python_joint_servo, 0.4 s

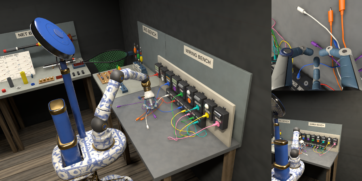R joints -28 35 1 87 -24 73 -35, 509 138 885, -1 -44 -90, 27 86 -43, 17, tips 0 -19 131, 13 7 131, -14 7 131. Torso joints 439. Base. Camera -93 -1289 1930, 28 83 -49, 92 -37 -10
arm.servo_j([-0.492, 0.612, 0.018, 1.525, -0.420, 1.277, -0.605])
arm.gripper.move(0.017)
arm.move_thumb(0.000, -0.019, 0.131)
arm.move_index(0.013, 0.007, 0.131)
arm.move_middle(-0.014, 0.007, 0.131)
torso.move(0.439)
base.move(0.000, 0.000, 0.000)

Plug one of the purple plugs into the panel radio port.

arm.servo_j([-0.498, 0.677, 0.042, 1.534, -0.511, 1.286, -0.781])
arm.gripper.move(0.020)
arm.move_thumb(0.000, -0.018, 0.133)
arm.move_index(0.016, 0.009, 0.132)
arm.move_middle(-0.015, 0.009, 0.132)
